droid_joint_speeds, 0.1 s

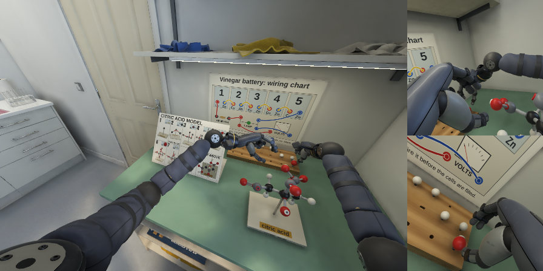R joints 60 14 -25 49 23 -52 12, 813 -228 108, 26 6 -97, 97 0 26, 41, tips 15 19 125, 23 75 126, 6 75 126, -10 40 67, -21 39 60. L joints 48 19 -35 89 87 -47 -11, 601 -50 238, 2 -76 -65, -59 51 -62, 41, tips 15 -18 125, 24 -75 125, 7 -75 125, -10 -40 66, -21 -39 59. Torso joints 708. Base. Head 22 33. Camera 133 33 590, 78 31 -55, 37 -93 0

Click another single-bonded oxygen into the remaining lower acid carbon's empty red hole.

[0.02, -0.04, -0.01, -0.18, 0.01, 0.09, -0.05, 0.57, 0.000, 0.000, 0.000, 0.000, 0.000, 0.000, 0.000, 0.000, 0.000, 0.000, 0.000, 0.000, 0.000, 0.000, 0.000, 0.00, 0.00, 0.00, 0.00, 0.00, 0.00, 0.00, 0.57, 0.000, 0.000, 0.000, 0.000, 0.000, 0.000, 0.000, 0.000, 0.000, 0.000, 0.000, 0.000, 0.000, 0.000, 0.000, 0.000, 0.000, 0.000, 0.00, 0.00, 0.00]
